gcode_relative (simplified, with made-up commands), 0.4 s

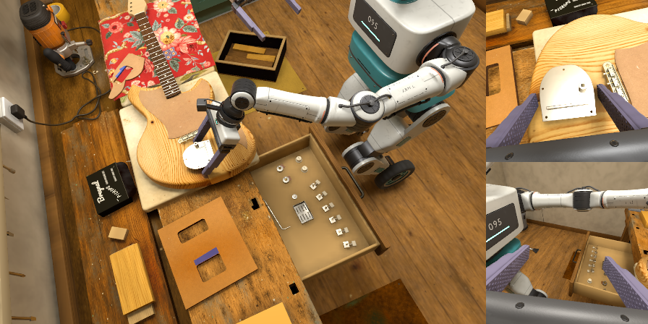R 404 -105 418, -27 89 -37, 96 25 -9, 128. L 772 126 276, 61 -5 -79, -9 -100 0, 103. Camera 733 645 1124, -6 -46 -88, -91 38 -13

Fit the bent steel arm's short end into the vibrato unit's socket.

T1 G91 G1 X0.0 Y-0.1 Z0.0
T2 G91 G1 X-25.2 Y1.9 Z43.8
